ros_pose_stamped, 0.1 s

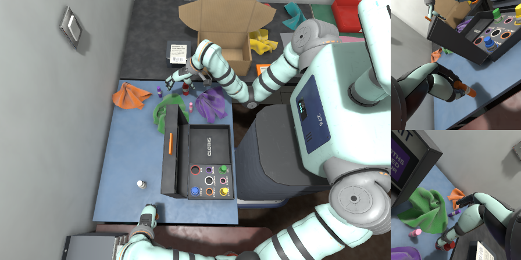R 469 -221 152, 0 0 -100, 100 0 0, 81, tips 13 -10 103, 18 89 104, 3 90 105. L 552 253 113, 1 0 -100, -5 100 0, 7, tips 13 -27 104, 19 -51 106, 3 -43 104. Base. Camera 429 262 870, -2 -39 -92, -100 1 2
right_pose: {position: {x: 0.4690, y: -0.2215, z: 0.1523}, orientation: {x: -0.707, y: -0.707, z: 0.001, w: 0.001}}
right_gripper: {position: 0.0806}
right_thumb: {thumb_x: 0.0126, thumb_y: -0.0103, thumb_z: 0.1033}
right_index: {index_x: 0.0178, index_y: 0.0890, index_z: 0.1043}
right_middle: {middle_x: 0.0034, middle_y: 0.0896, middle_z: 0.1053}
left_pose: {position: {x: 0.5521, y: 0.2530, z: 0.1126}, orientation: {x: -0.025, y: 1.000, z: -0.002, w: 0.004}}
left_gripper: {position: 0.0073}
left_thumb: {thumb_x: 0.0125, thumb_y: -0.0273, thumb_z: 0.1041}
left_index: {index_x: 0.0186, index_y: -0.0512, index_z: 0.1059}
left_middle: {middle_x: 0.0033, middle_y: -0.0433, middle_z: 0.1039}
base: {forward: 0.0000, left: 0.0000, turn_left: 0.000}

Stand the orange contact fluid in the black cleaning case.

right_pose: {position: {x: 0.4687, y: -0.2217, z: 0.1521}, orientation: {x: -0.707, y: -0.707, z: 0.001, w: 0.001}}
left_pose: {position: {x: 0.5275, y: 0.2682, z: 0.1168}, orientation: {x: -0.085, y: 0.996, z: 0.002, w: 0.001}}
left_gripper: {position: 0.0000}
left_thumb: {thumb_x: 0.0145, thumb_y: -0.0353, thumb_z: 0.1021}
left_index: {index_x: 0.0178, index_y: -0.0443, index_z: 0.1037}
left_middle: {middle_x: 0.0033, middle_y: -0.0440, middle_z: 0.1040}
